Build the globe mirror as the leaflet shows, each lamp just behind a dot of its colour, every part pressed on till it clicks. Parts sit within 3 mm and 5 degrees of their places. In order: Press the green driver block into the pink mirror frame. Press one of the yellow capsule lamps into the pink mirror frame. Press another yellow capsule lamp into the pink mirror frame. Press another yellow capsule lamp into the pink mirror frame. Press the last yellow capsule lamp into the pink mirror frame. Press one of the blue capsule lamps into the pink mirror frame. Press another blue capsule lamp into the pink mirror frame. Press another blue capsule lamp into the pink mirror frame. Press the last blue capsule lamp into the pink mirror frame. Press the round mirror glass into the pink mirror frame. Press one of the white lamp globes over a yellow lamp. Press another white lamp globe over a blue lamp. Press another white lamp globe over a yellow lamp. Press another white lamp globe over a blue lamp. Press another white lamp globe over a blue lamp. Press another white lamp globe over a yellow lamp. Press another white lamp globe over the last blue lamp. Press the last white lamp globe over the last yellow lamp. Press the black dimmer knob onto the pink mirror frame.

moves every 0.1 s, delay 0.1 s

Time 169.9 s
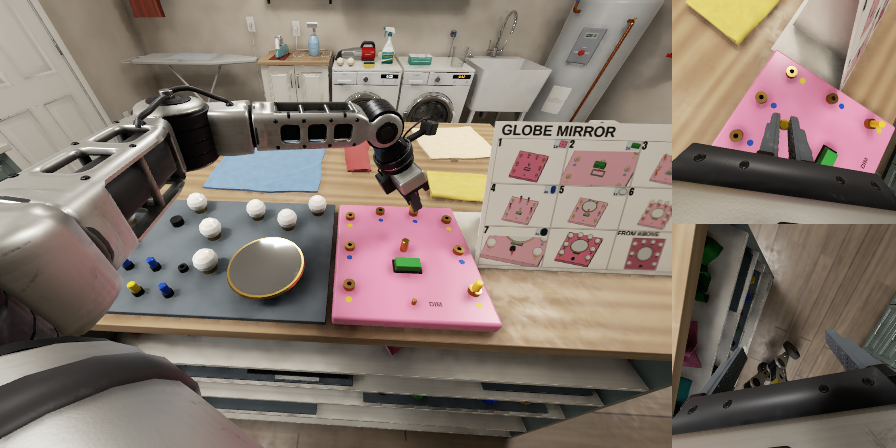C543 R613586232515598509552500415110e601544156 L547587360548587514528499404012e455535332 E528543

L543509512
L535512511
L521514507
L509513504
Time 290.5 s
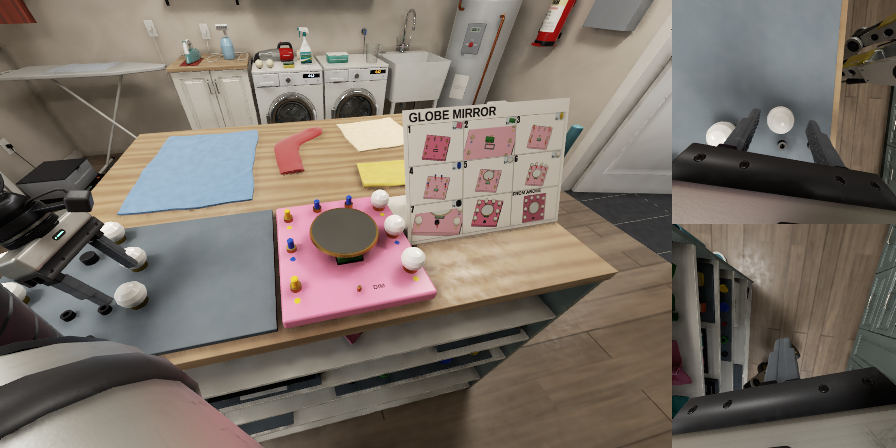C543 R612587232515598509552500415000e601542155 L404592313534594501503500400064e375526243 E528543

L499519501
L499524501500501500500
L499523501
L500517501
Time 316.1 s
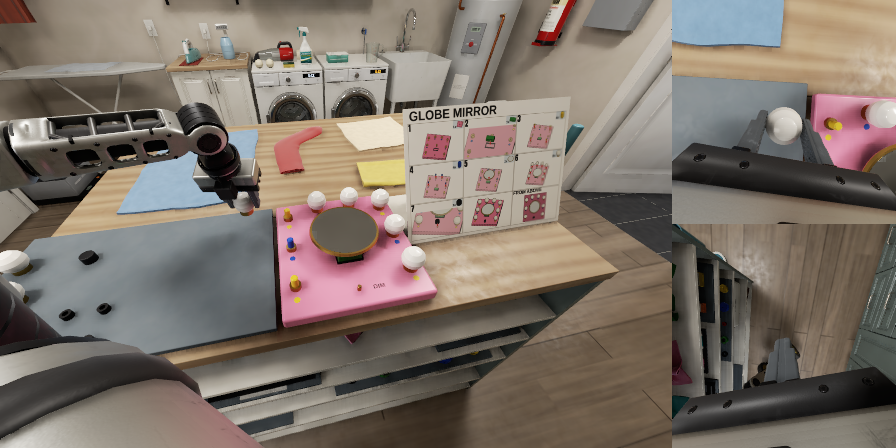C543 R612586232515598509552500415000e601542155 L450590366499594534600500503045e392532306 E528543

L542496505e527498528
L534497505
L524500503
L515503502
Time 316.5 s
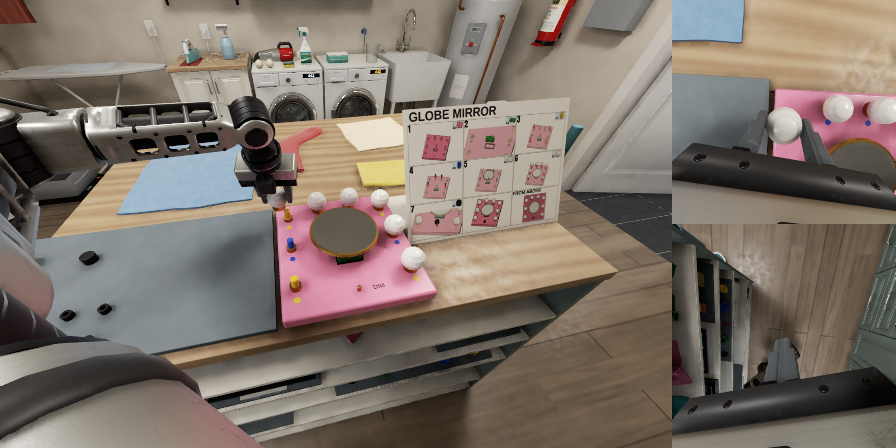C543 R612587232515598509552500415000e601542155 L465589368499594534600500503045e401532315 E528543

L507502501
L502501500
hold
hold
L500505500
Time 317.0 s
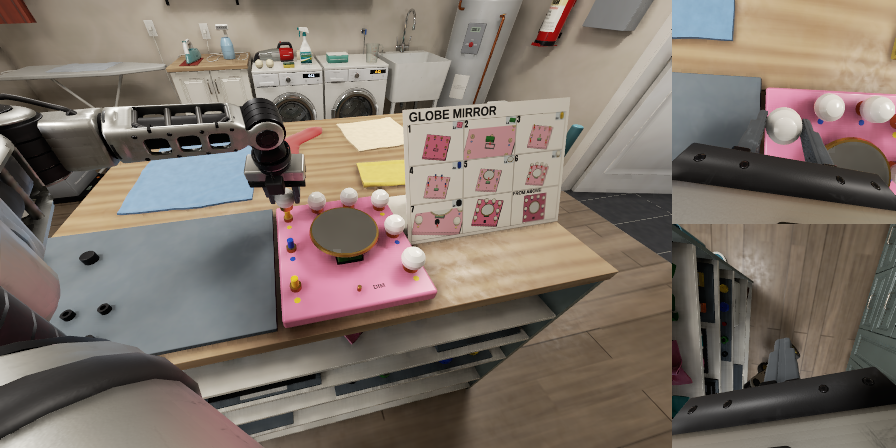C543 R612587232515598509552500415000e601542155 L468590368499594534600500503045e404532318 E528543

L500510500
L500512500
L500511500
L500509500
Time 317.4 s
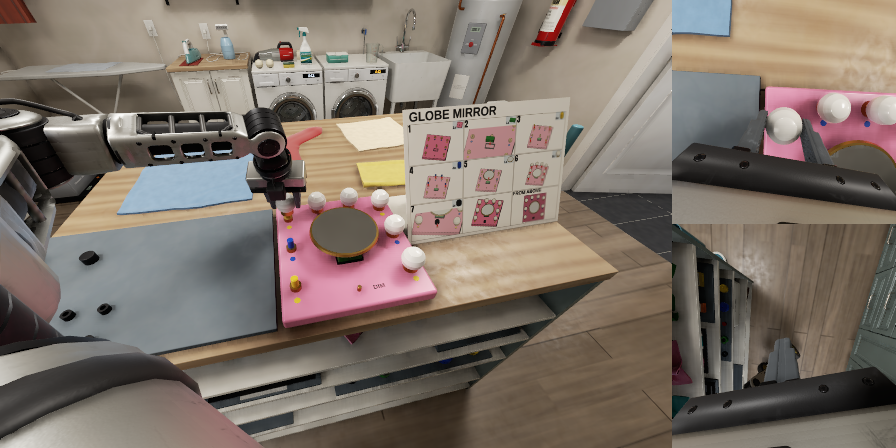C543 R612587232515598509552500415000e601542155 L468595368499594534600500503045e404534318 E528543

L500507500
L500505500
L500503500
L500502500
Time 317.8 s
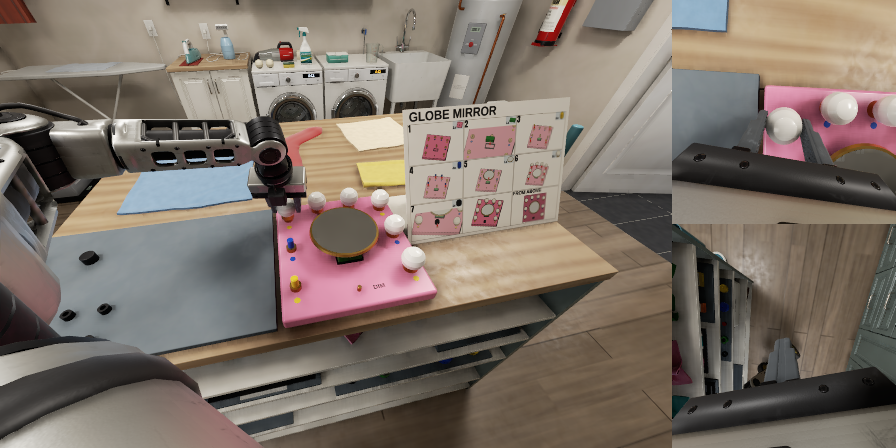C543 R612587232515598509552500415000e601542155 L468597368499594534600500503045e404534318 E528543

L500502500
L500502500
hold
hold
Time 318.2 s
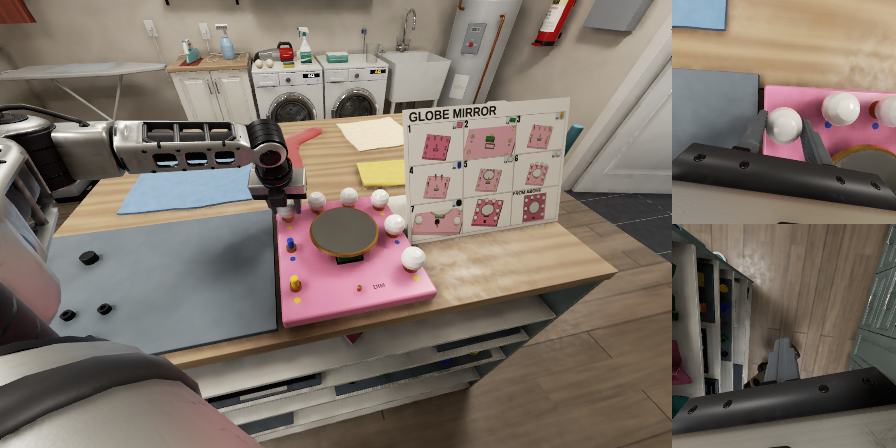C543 R612587232515598509552500415000e601542155 L468598368499594534600500503045e404535318 E528543

hold
L500504500
L500508500
L500509500
L500509500
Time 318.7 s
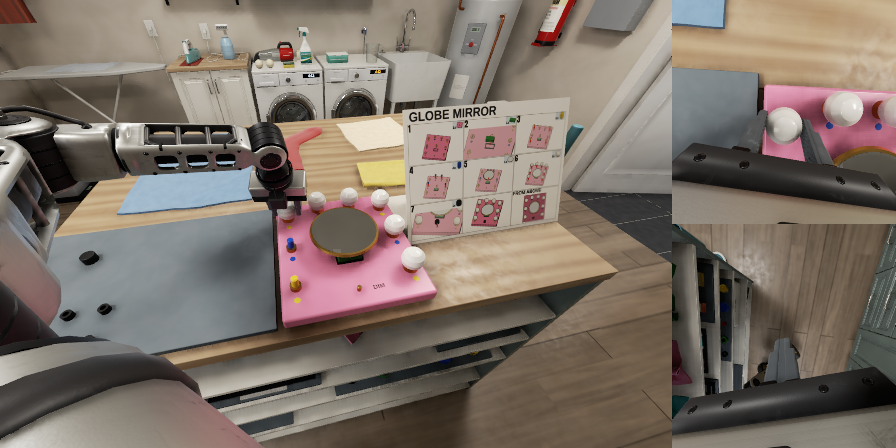C543 R612587232515598509552500415000e601542156 L468599368499594534600500503045e405535318 E528543

L500511500
L500513499
hold
hold
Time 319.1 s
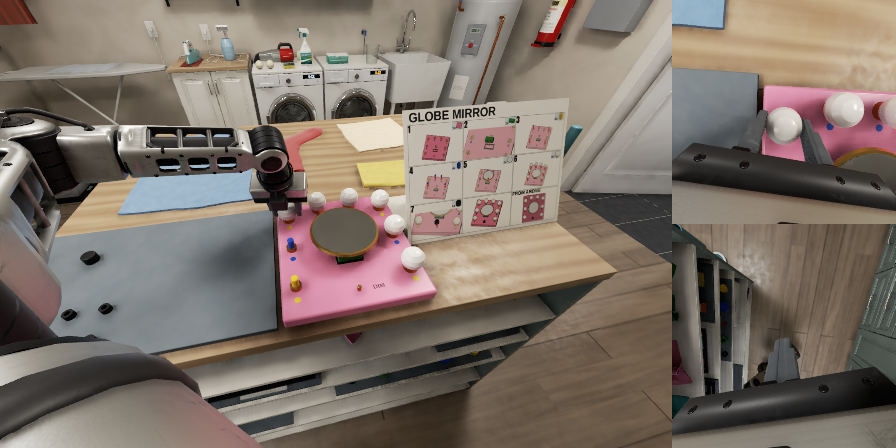C543 R612587232515598510552500415000e601542156 L468600369499593536600500503045e405536319 E528543

L500506499
L500501499
L500500499
L500499500499500500512
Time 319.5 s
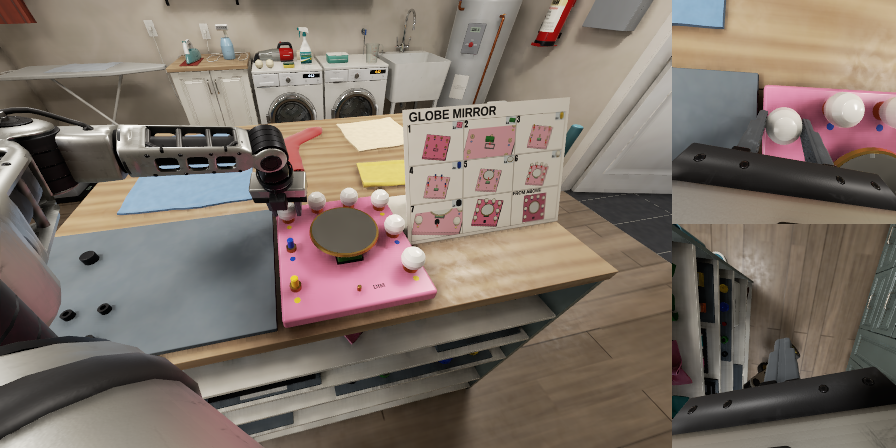C543 R612587232515598509552500415000e601542155 L468600368499594535600500503045e404535318 E528543

hold
hold
L500500500
L500498500
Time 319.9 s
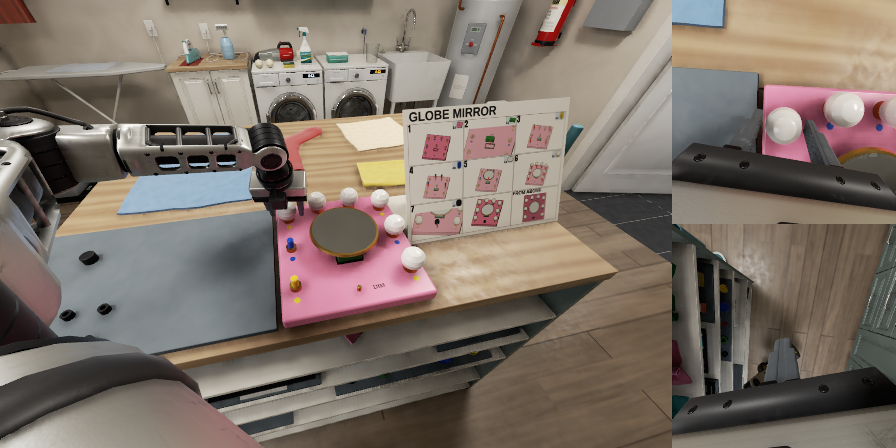C543 R612586232515598509552500415000e601542155 L468599368499594534600500503057e405535318 E528543

L500490499
L498479499
L489468495500501500500
L479463491500502500500
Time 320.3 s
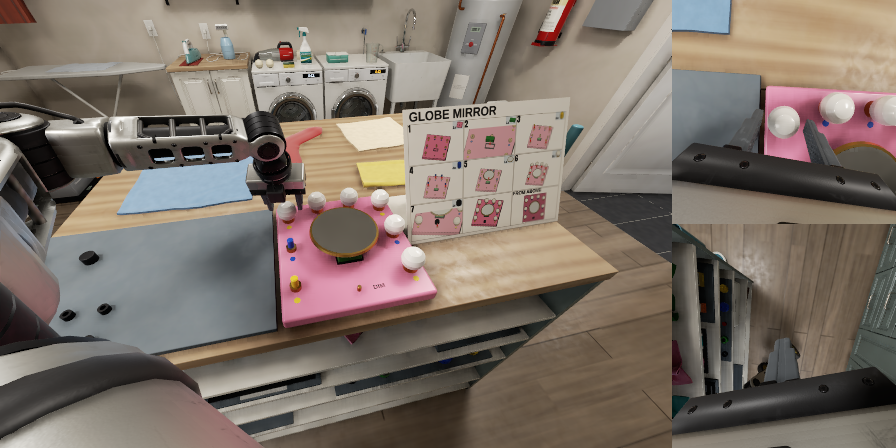C543 R612587232515598509552500415000e601542155 L465591367499594534600500502057e402533316 E528543

L466471485500505500500
L457484481500508500508
L452494479500510500500
L451499478500511501500
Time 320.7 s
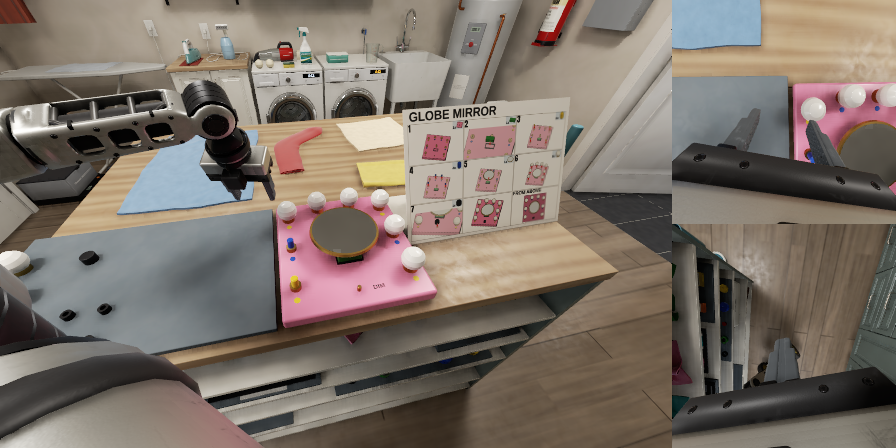C543 R612587232515598509552500415000e601542155 L451582361503594534600500493065e391531305 E528543

L451500477500511500500e471500447
L452500477499511500500e476502445
L451500478499511500500e482502446
L451500478500511500500e488501447
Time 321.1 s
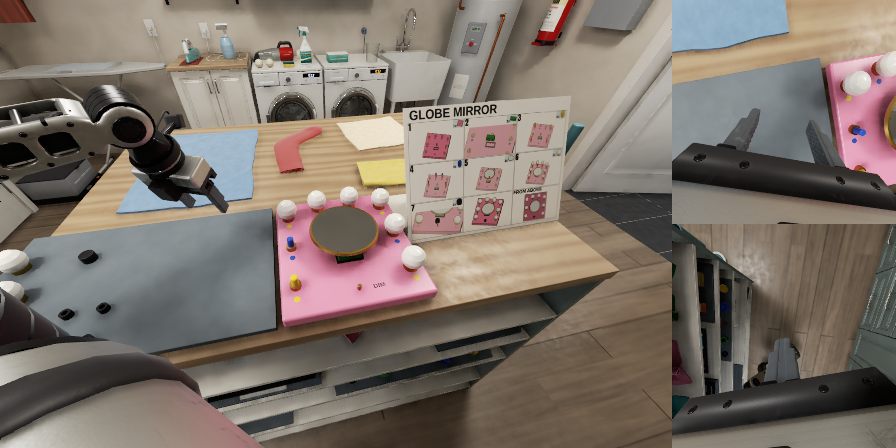C543 R612586232515598509552500415000e601542156 L429581351508594533597500476065e378530281 E528543

L451501478500511501500e493503449
L451500478500511501500e497504454
L451501478499511500500e500504460
L451501478499511500500
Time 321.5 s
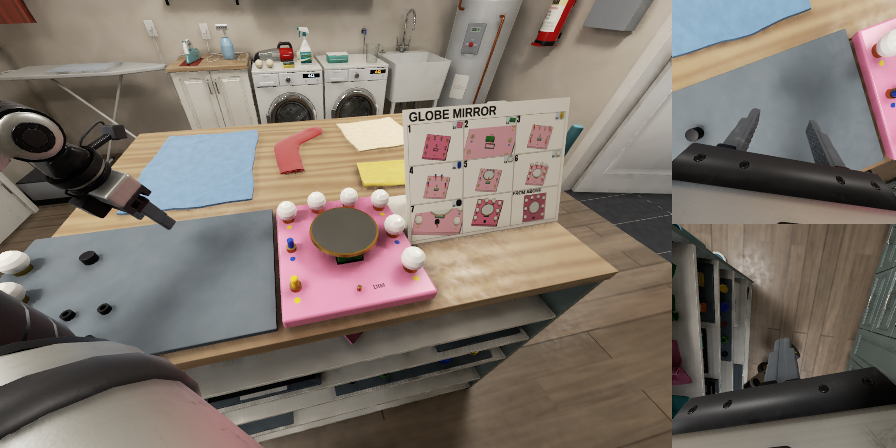C543 R612587232515598509552500415000e601542155 L404582340514594531591500459065e374532254 E528543

L451500477500511500500
L451499477500511501500
L451500478500511501500e504507480
L451500478500511500500
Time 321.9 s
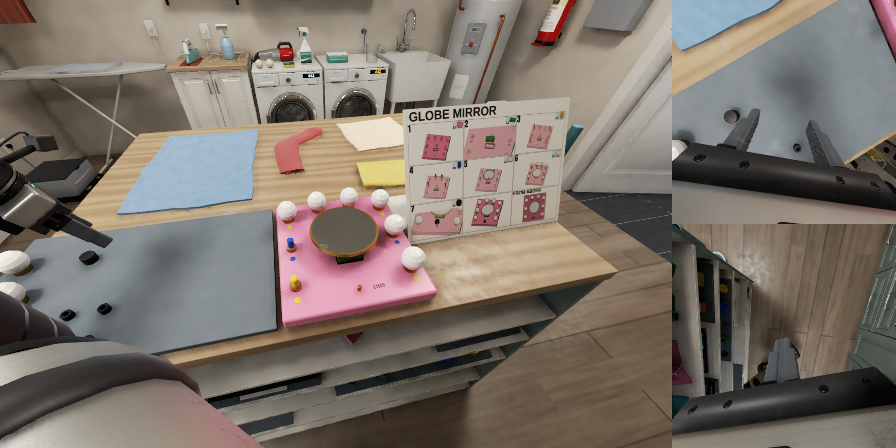C543 R612587232515598509552500415000e601542156 L382582330519594528583500444065e375534243 E528543

L451501478500511500500
L451501478500511501500
L451502477500511501500
L453504478500511501500
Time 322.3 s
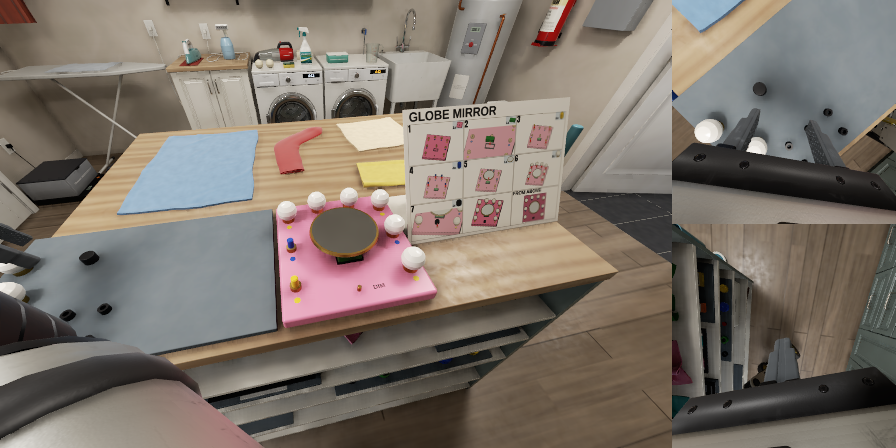C543 R612587232515598509552500415000e601542155 L362582321523594525574500432065e376535240 E528543

L460512482500508501500
L471520487499504500500
L484521493499502501500
L493516498
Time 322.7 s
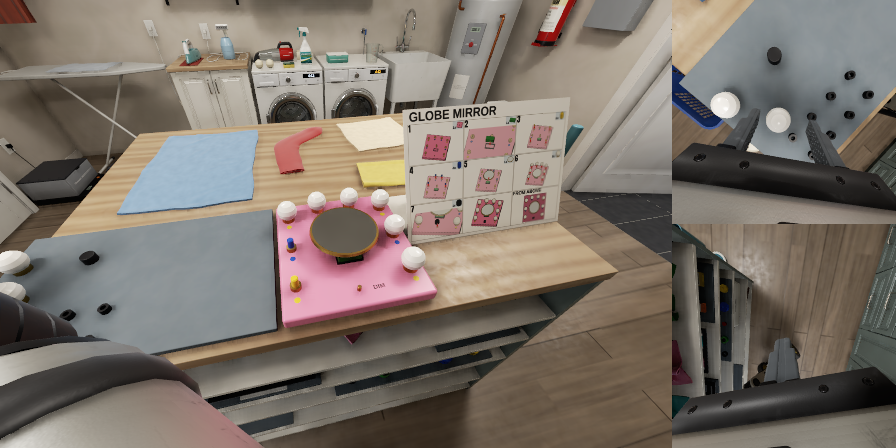C543 R612587232515598509552500415000e601542155 L347588314526594523567499425065e375536243 E528543

L498508500
hold
L500501500500500500500
hold
